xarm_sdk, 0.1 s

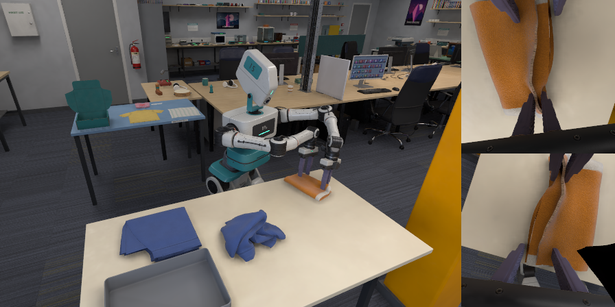R 372 124 789, 3 -15 -99, -17 -98 15, 59. L 527 77 790, 4 -22 -98, 16 96 -21, 13. Base. Camera 1036 -1173 1635, -63 63 -46, 71 71 1
right.set_servo_cartesian([371.7, 124.4, 789.2, 171.6, -3.2, -9.2])
right.set_gripper_position(394)
left.set_servo_cartesian([527.1, 77.4, 789.6, -168.0, 4.1, 171.2])
left.set_gripper_position(86)
base.move(0.0, 0.0, 0.0)

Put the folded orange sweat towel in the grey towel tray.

right.set_servo_cartesian([371.7, 124.4, 786.6, 171.6, -3.2, -9.2])
left.set_servo_cartesian([527.2, 77.4, 789.4, -167.8, 4.1, 171.2])
left.set_gripper_position(47)
